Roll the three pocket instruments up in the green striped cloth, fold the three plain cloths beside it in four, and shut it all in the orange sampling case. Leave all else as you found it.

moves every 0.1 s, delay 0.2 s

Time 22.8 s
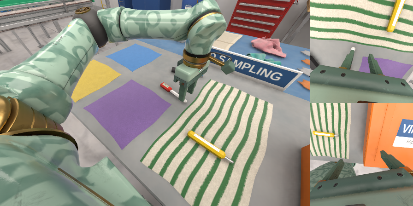C548 R578545246500600500594500465110e620518195 L527579329500600499429500430042e455529343 E540549

L489509527501502500500
L491507523501502500500
L492506520
L495503511500501500500
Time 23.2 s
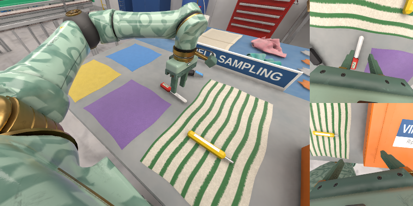C548 R578544246500600500594500465110e620518195 L523582341500600499427500432042e450531343 E540549

L498501504
hold
hold
L500504499
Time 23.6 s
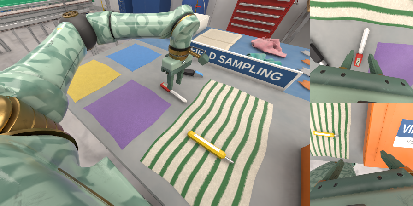C548 R578544246500600500594500465110e620518195 L521584346500600499426500433042e448531343 E540549

L500508499
L500511499
L500513499501500500497
L499514499
